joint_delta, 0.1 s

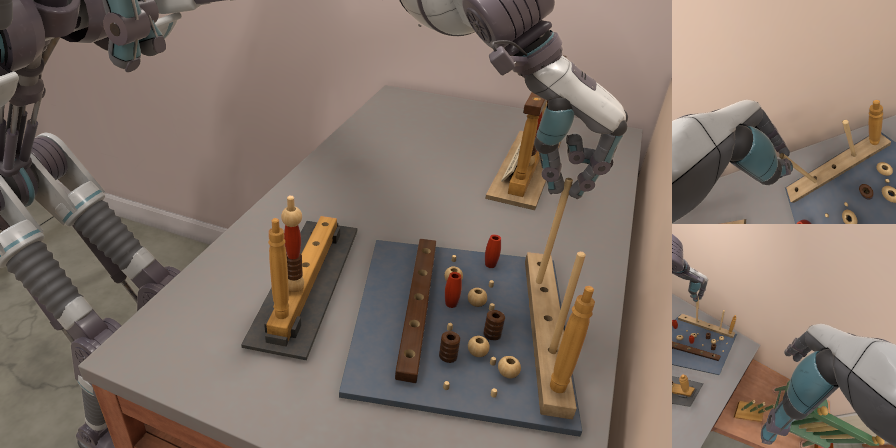R joints 130 64 -50 105 -98 107 -145, 644 -391 512, 0 0 -100, 100 0 0, 119, tips 21 -14 152, 30 130 154, 6 130 155. L joints 130 24 -94 71 65 -74 65, 974 73 222, 1 -1 -100, -97 -22 0, 0, tips 21 -44 153, 24 -69 155, 9 -54 89. Torso joints 376. Base. Camera 1012 -674 627, -38 73 -57, 89 46 0

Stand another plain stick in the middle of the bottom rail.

R495502499503500497501500t500500500 L518514506551506467525500t501492498i501509497m500500496 T504
